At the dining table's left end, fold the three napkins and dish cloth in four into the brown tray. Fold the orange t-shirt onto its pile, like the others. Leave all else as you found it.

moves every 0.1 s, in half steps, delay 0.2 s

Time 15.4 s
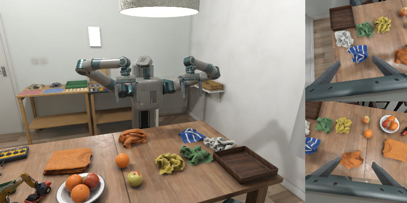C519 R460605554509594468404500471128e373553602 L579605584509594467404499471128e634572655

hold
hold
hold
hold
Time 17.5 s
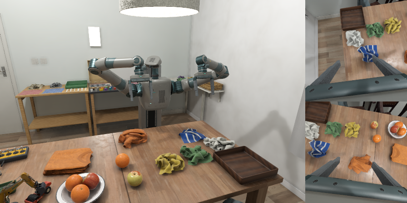C519 R479605556511594468405501469128e392554602 L597604589511594467405500469128e652572661

hold
hold
hold
hold
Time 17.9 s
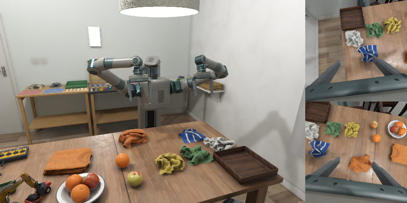C519 R481605556510594468405500469128e393553602 L599605589510594467405500469128e653572662

hold
hold
hold
R502500504
R507504507504500498500
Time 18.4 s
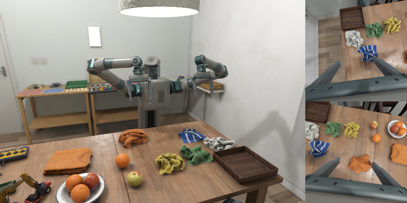C519 R481605556511594468405500469128e393553602 L599605589511594467405500469128e653572662

R517508512507500495500
R526512519511502491500e511500491
R535516526515504490500e515498490
R545520533519504488500e519496488
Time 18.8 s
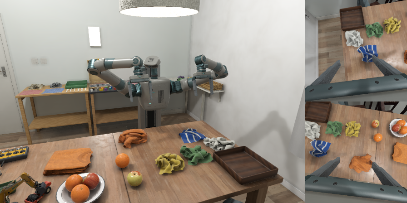C519 R483606557513595471405504469128e394554601 L599605589511594467405500469128e653572662

R552522538524504485500e522498484
R561524545526506481500e522500482
R569526552531510479500e526500481
R576526557537512478500e531502477
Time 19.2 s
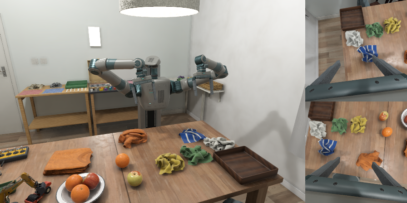C519 R492610563521596483405516474128e397553599 L599605589511594467405500469128e653572662

R584522562541516476500e535502476
R589518564545518475500e537504472
R595514567549522475500e540506470
R601508566553528476500e542508468
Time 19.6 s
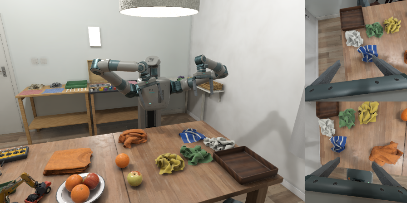C519 R509615575535594506407535491128e403552596 L599605589511594467405500469128e653572662

R607502564557532476500e546510467
R612494559561536477500e548512467
R615490551563542477500e550514465
R616486539567548479500e550516465
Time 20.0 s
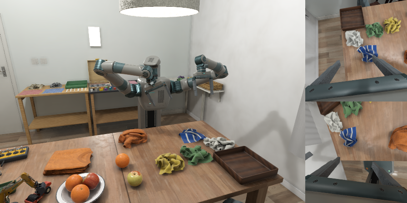C519 R526616584549583526413545519128e411553590 L599605589511594467405500469128e653572662

R618484525570552482500e554518464
R620486510572556486500e557522462
R620490491574560490500e561526463
R616498475575566494500e561528463
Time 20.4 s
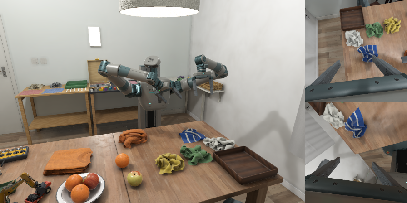C519 R547614589567564539430537561128e420555585 L599605589511594467405500469128e653572662

R611506458579570497500e560530465
R603514445580572501500e558532466
R590522436584574505500e554536468
R578524432590574508500e548536471
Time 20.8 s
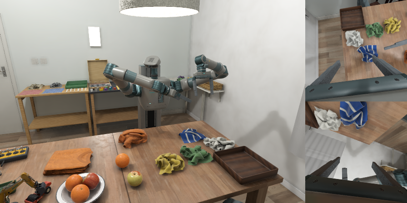C519 R567615583583545533463501593128e431559579 L599605589511594467405500469128e653572662

R566528429593576511500e543536473
R557530426597576511500
R547532425597576513500
R541536420597578513500
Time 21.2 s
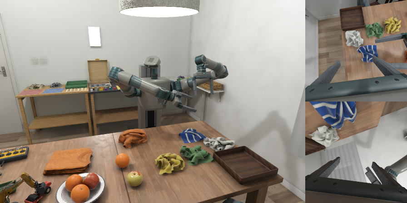C519 R581620569592536513512441580128e439565575 L599605589511594467405500469128e653572662

R535542419595582515500
R527550419593586517500e546524487
R514556425586588520500e549522489
R503564440582586521500e549520491
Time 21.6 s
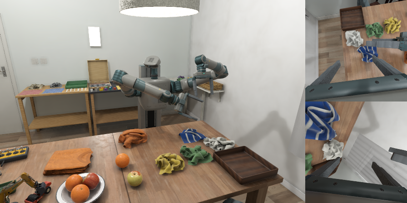C519 R587627556591542492542414529128e446568572 L599605589511594467405500469128e653572662

R490566461578582523500e551516494
R478572481576580525500e551514496
R470572499571576528500e551514496
R462570512563570531500e551514498
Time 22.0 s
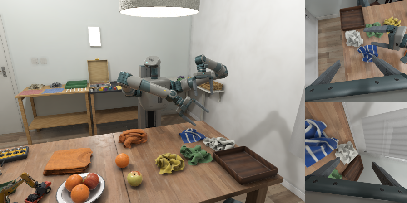C519 R586639547575562475551423461128e455571571 L599605589511594467405500469128e652572662

R458562517555562532500e548514499
R452556517545554533500e544516499
R451544511536546534500e542518499
R451534505528538533500e541522497
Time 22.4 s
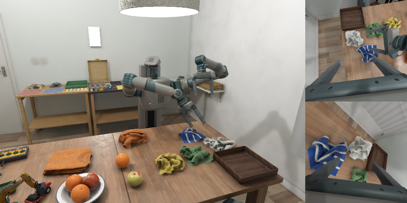C519 R579651549551583476538453420128e462573571 L599605589510594467405500469128e653572662

R454526501524530533500e538522498
R454520499520522533500e534522498
R456514501517518530500e532520500
R457510503515516528500e530518499
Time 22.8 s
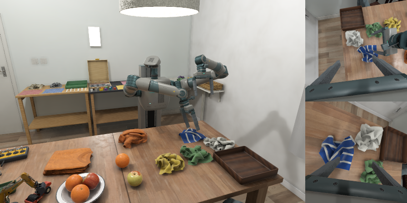C519 R570657550526595484527477407128e469576570 L599605589511594467405500469128e653572662

R461506506515512526500e528520499
R465502508516510522500e526518499
R469500509514508520500e522518498
R473500511512506517500
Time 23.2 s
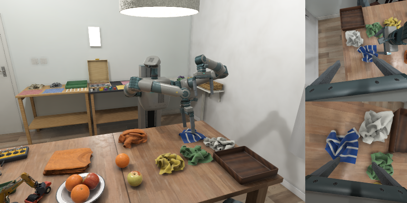C519 R565658550512599491523488403128e473579570 L599605589510594467405500469128e652572662

R477498511510506515500
R481498510509504511500
R485496508507504509500
R489496507
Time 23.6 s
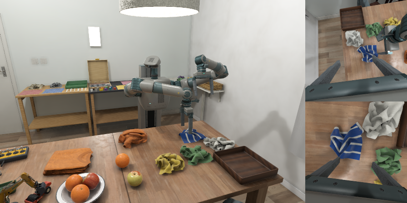C519 R561658552503600498520497402128e476580570 L599605589510594467405500469128e653572662

hold
R496498504502500502500
hold
hold
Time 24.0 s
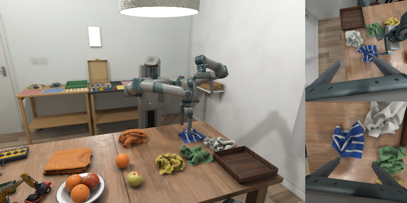C519 R560658553500600500519500402128e476580570 L599605589510594467405500469128e653572662

hold
hold
hold
R496498500
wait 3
R498524498500500500472
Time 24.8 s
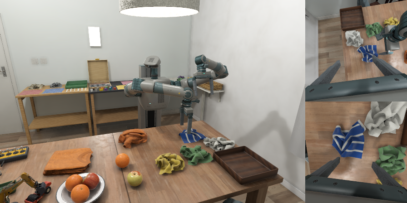C519 R559658553500600500519500402128e476581570 L599605589510594467405500469128e653572662

R500552496500500498460
R503572494500500498460
R503576494498500498460
R502576496498500500464
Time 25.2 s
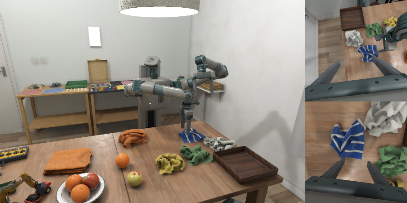C519 R560665552500600500519500402080e477585569 L599605589510594467405500469128e653572662

R502572498
R502550498
hold
hold
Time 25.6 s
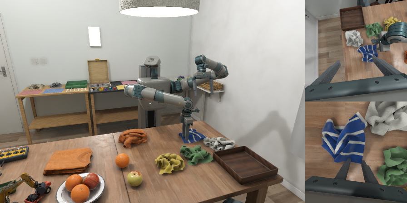C519 R561679551500600500519500402044e478593567 L599605589510594467405500469128e653572662

R498498502
hold
hold
R498502502e504498502
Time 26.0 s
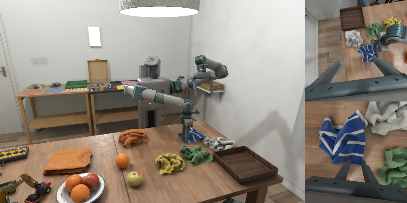C519 R561679551500600500519500402044e478594567 L599605589510594467405500469128e653572662

R498506502
R498508502
R498510502
R498512502
R498512502
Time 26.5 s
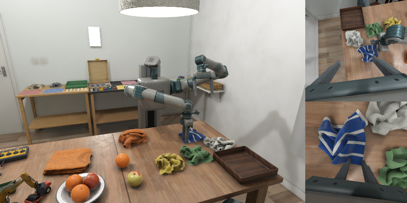C519 R561680551500600500519500402044e479593567 L599605589510594467405500469128e653572662

R498510502
R498510502
R498498502
hold
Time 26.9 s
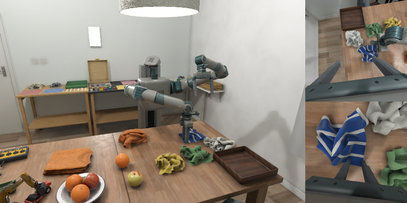C519 R561682551500600500519500402044e479594567 L599605589511594467405500469128e652572662

hold
hold
hold
hold
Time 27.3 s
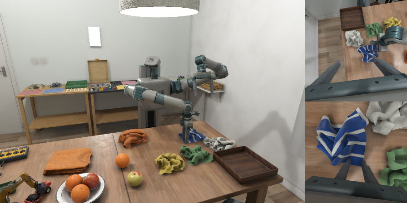C519 R561682551500600500519500402044e479594567 L599605589510594467405500469128e652572662

hold
R498500500
R498502500500500500494
hold
R498504502
hold
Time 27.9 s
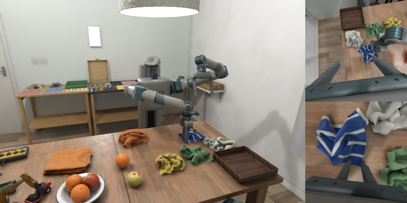C519 R561682551500600500519500402038e479595567 L599605589510594467405500469128e653572662

R498504502500500498495
hold
hold
hold
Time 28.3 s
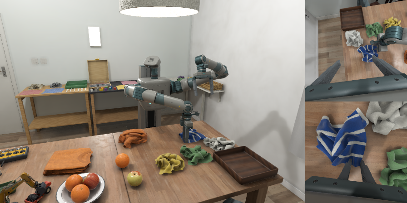C519 R561682551501600500519500402033e479595567 L599605589510594467405500469128e652572662

R498504502500500500494
hold
hold
hold
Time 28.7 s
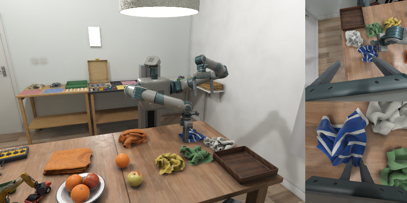C519 R561682551500600500519500402027e479595567 L599605589510594467405500469128e652572662

R496504502500500500495
hold
hold
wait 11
R498506500
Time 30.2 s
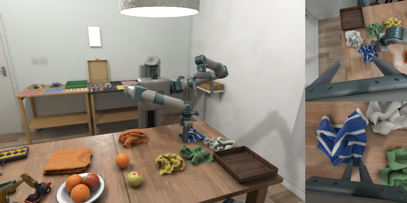C519 R561682551500600500519500402022e478595567 L599605589510594467405500469128e652572662

hold
R498504502
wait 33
R498506500500500500494
hold
R496504502
hold
R498504502500500500494
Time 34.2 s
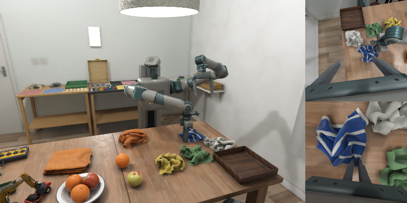C519 R561682551500600500519500402016e479595567 L599605589510594467405500469128e652572662

hold
hold
hold
R498506502500500500497
hold
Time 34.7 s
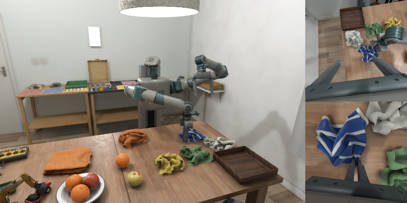C519 R561682551500600500519500402010e479595567 L599605589510594467405500469128e652572662

R498504502500500500495
hold
hold
hold
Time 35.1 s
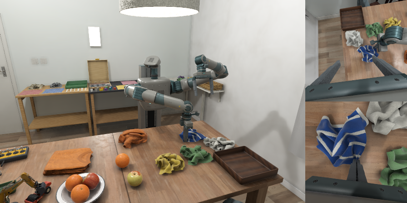C519 R561682551500600500519500402002e479595567 L599605589510594467405500469128e652572662

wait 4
R498498502 L502508498504514496492
R498492502 L507518495509528495484
R498486500 L509524491511538493500
R498480500 L509526491511542493492
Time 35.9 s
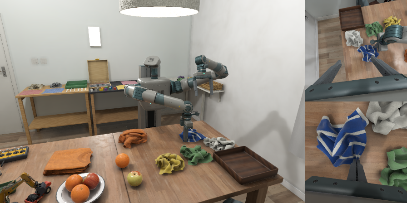C519 R561682551500600500519500402002e479595567 L600606588510594469403502476112e653573661

R498476502 L509526491511542491500
R498476504 L509526491511542491492
R498476504 L509528491513542491500
R496478502 L509528491513542491492
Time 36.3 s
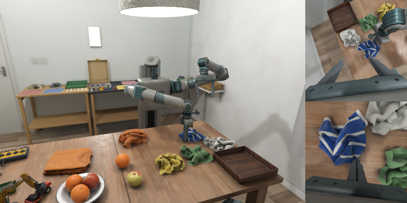C519 R561678551500600500519500402002e478593567 L602611587507596473400507502096e654577659

R496476502 L509528491511542491500
R498476502 L509526491511542491492
R498474504 L509528491511542491500e498516484
R498474504 L509528489511542493497e498516484
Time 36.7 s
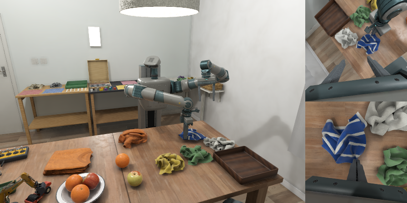C519 R560675551500600500519500402002e478591567 L604617585505598479405511528080e654581657

R496474504 L507530489511542495500e498518484
R496474504500498500500 L507530489510542497496
R492474503500496500500 L507530489510542497500
R490472503500496500500 L507530489510542497497
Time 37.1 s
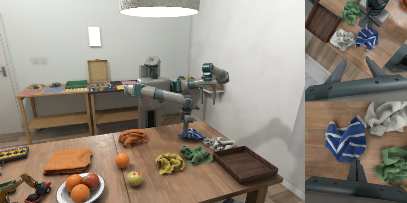C519 R560670552500600500519500402002e477589568 L606622582504599485416511553073e654584654

R487472505500496500500e492482503 L507530489508542499500
R485470504500496500500 L507530489508542499497
R483470504500496500500 L507530489508542499500
R481470504500496500500 L508530487510542499496e494510483
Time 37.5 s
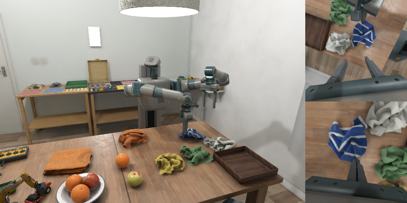C519 R559666552500600500522500402002e475585568 L608628580501599490432508573067e654588652

R479470504500496500500 L506532487510542499500e492508483
R479468506500496500500 L506530487508542499497
R479466506500496500500 L505532489508542499500
R479468506 L508530487508540499500
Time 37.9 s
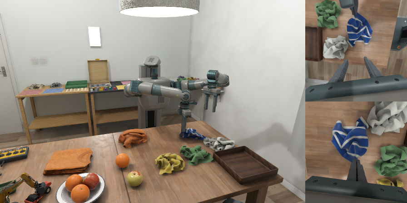C519 R555660553500600500524500403002e472583569 L609635577500600497457503590060e653590649

R483478504 L505522491506528499500
R490488503500498500500
hold
hold
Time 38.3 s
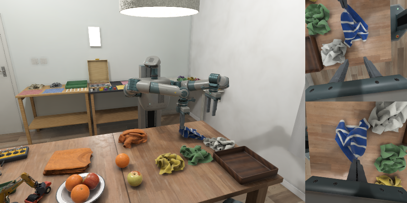C519 R553657553500600500525500403002e469580569 L610638576500600500471500596060e652593646

hold
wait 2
L496496502
L494496501
hold
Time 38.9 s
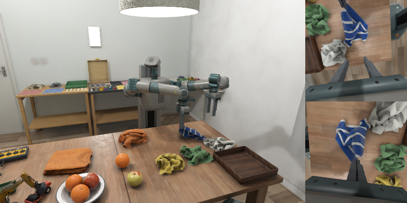C519 R553656553500600500526500403002e469580569 L610638576500600500471500596060e652593646

hold
hold
hold
R475500503500502500500 L490500499
R453502507500506500500e458496493 L480502496
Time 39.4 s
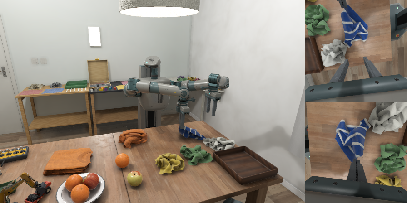C519 R553656553500600500526500403002e469580569 L610638576500600500471500596060e652593646

R435502507500508498500e441494491 L473504493
R431502508502510498500e436494493 L469502492
R431502508502510500500 L470504495
R431502508502508500500 L472504495
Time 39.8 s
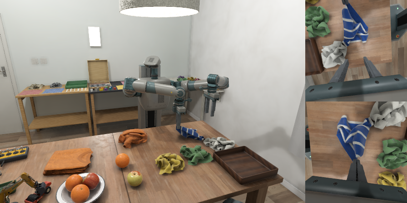C519 R542657554501600500521500402002e460579568 L606639574500600500471500596060e651593644

R431502506500508502500 L473504493
R431502506500508500500 L473502493
R431502506500510500500e441498501 L471502493
R435502507500508500500e443496504 L472504495
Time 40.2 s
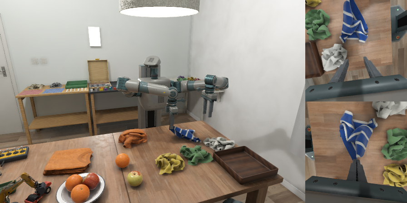C519 R532658555501600500516500401002e448578568 L602640573500600500471500596060e649593641

R455500507 L480502496
hold
R494498503502502502500
hold
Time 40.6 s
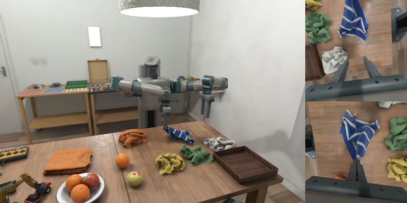C519 R524658556501600500513500401002e440577568 L598641572500600500471500596060e647593639

hold
hold
hold
L484512478500504500503
L471528452500510500505
